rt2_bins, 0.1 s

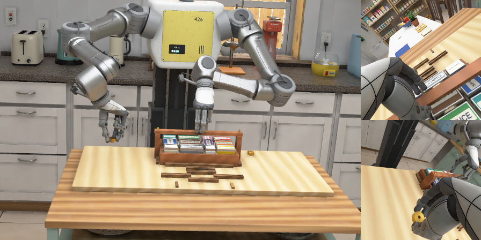R 653 -349 133, 1 0 -100, -60 80 -1, 18, tips 16 33 134, 26 67 135, 7 67 135, -11 47 60. L 553 -29 133, 1 -2 -100, -99 13 -2, 30, tips 15 -27 134, 26 -73 136, 7 -73 136, -12 -47 61. Base. Camera 2473 -485 715, -94 19 -27, 18 98 5

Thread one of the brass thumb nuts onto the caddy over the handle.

0 124 134 136 128 127 143 249 128 128 128 128 128 128 128 128 128 128 128 128 128 130 136 128 128 128 171 128 130 128 128 126 128 128 126 128 128 128 130 128 128 128
